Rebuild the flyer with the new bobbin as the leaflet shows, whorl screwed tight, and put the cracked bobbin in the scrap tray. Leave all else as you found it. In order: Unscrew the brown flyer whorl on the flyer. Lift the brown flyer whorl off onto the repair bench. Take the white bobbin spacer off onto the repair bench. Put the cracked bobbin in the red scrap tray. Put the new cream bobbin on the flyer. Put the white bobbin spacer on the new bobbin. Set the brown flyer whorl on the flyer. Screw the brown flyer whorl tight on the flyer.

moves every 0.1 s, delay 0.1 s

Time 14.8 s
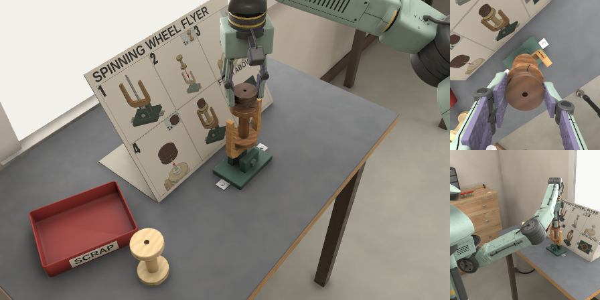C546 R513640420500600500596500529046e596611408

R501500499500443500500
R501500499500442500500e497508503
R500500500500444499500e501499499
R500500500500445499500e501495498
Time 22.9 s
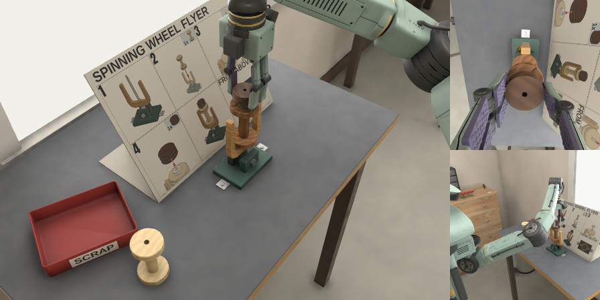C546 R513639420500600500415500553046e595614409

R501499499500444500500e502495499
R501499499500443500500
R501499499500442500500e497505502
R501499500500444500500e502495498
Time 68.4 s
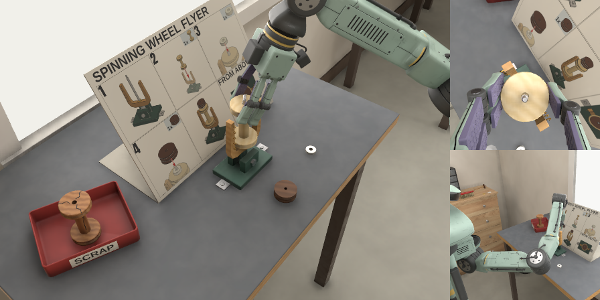C546 R512649420460591486467500594056e615637417

hold
hold
hold
hold
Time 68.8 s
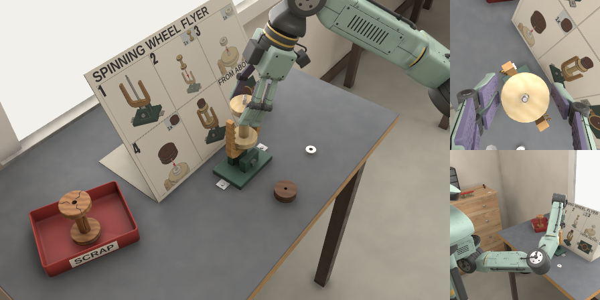C546 R512649420460591486467500594074e615637417

hold
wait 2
R501489500
R501477500
R501469500
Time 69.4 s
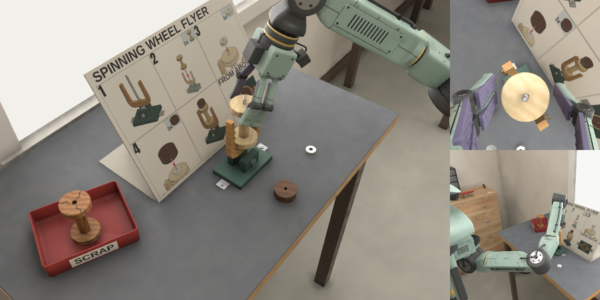C546 R513648420460591486467500594076e615637417

R502468501e494477496
R505471502500500499500
R510477503501499498468
R522486506501496497500e510488497
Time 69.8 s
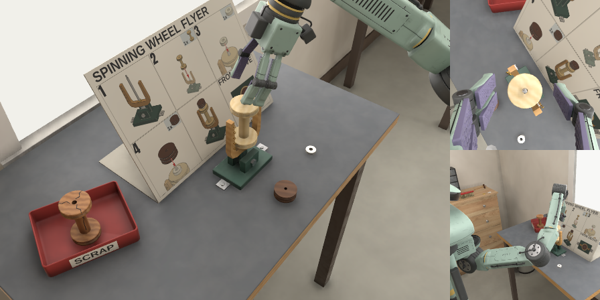C546 R514635420460591486467500594076e613628415

R536494511502493495500e523486496
R547499514503490494500e534482493
R551504515504489493500e536484492
R548514514505488492500e534489492
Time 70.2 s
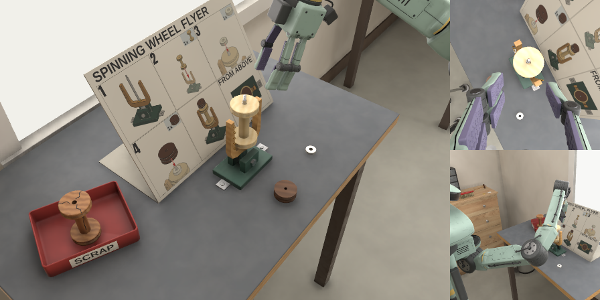C546 R528631424468594486458499591052e621622413

R545525513505486491500e532493492
R535536510505486491500e525502495
R528545508506486491500e522502495
R519551506506487492500e516506498
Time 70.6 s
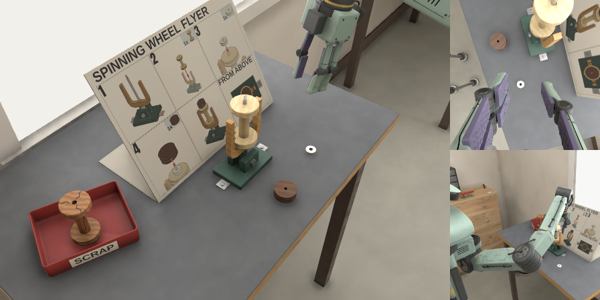C546 R546641429481597488442499581044e635620410

R513552504506488492500e510512501
R507553502506488493500e505518504
R504552501506489494500e503518504
R502544501505491495500e500516504
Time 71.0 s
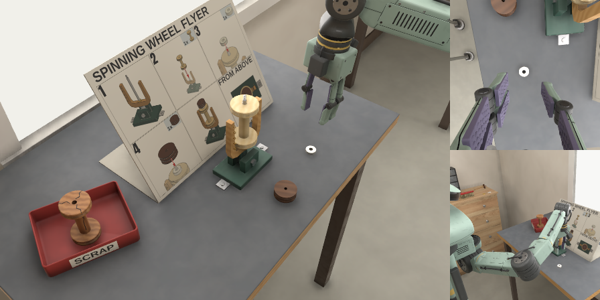C546 R552663431494600495427499568044e640625410

R500536500504493496500e500513503
R500523500502496498500
R500514500
R500507500
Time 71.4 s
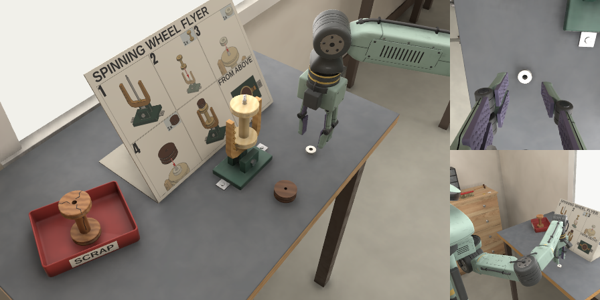C546 R553679431500600500420500560044e640630412

hold
hold
hold
R500506500
R500513499
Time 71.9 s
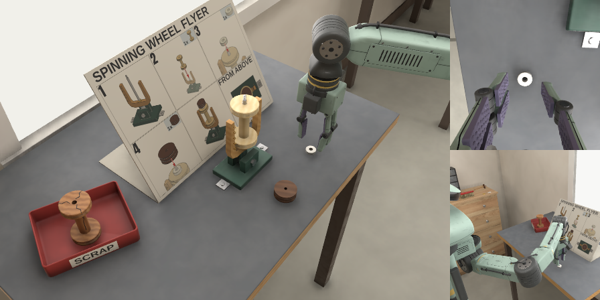C546 R553680431500600500420500560044e640631412

R500516499
R500513499
R500511500
R500509501e500501500
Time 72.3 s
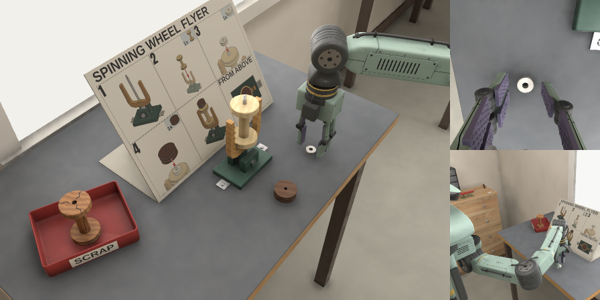C546 R553686431500600500420500560044e640635412

R500505500
hold
hold
hold
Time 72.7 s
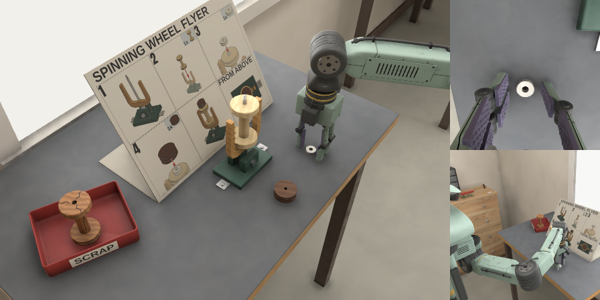C546 R553688431500600500420500560044e641635412

R500500500500500500472
hold
hold
hold
hold
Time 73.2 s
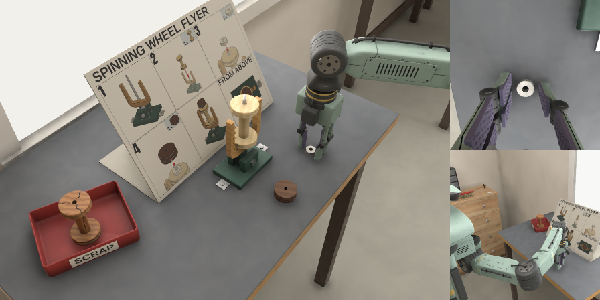C546 R553688431500600500420500560032e641635412

hold
hold
hold
R500500500500500500490
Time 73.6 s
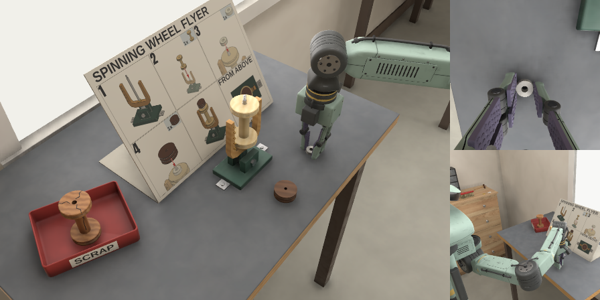C546 R553688431500600500420500560022e641635412

hold
hold
hold
hold
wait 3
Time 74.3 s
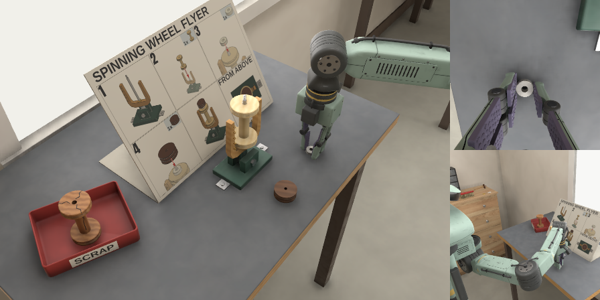C546 R553688431500600500420500560022e641635412

R500490500500498500500
R500479500500496500500
R500466500500494500500
R499457500500492500500e496479497
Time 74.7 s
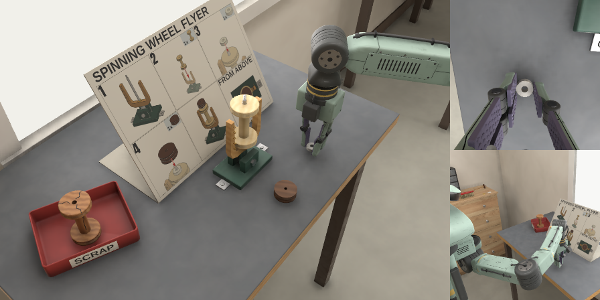C546 R553684431500600500419500558022e640633412

R499452500500492500500e494474496
R499449500500491499500e491475496
R497450499500490499500e488478497
R494449498500490500500e485477497
